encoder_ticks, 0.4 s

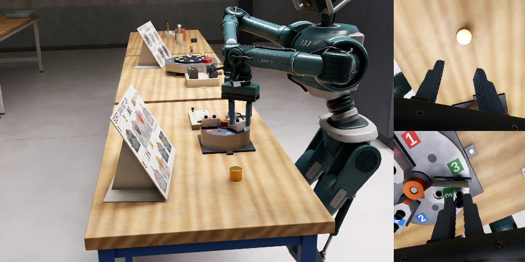R joints 111 30 -113 119 -79 71 98, 364 -86 141, 0 0 -100, -26 -97 0, 12. L joints 115 67 -109 115 100 -90 106, 400 308 197, 1 1 -100, 87 -50 0, 42. Torso joints 372. Base. Camera 671 1836 692, -8 -94 -32, -100 9 -2
3315,2388,768,3400,1153,2861,3166,12,3358,2815,813,3355,3185,1018,3253,42,372,0,0,2048

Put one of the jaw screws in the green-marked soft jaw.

3302,2385,758,3400,1135,2851,3172,0,3358,2815,813,3355,3185,1018,3253,42,372,0,0,2048
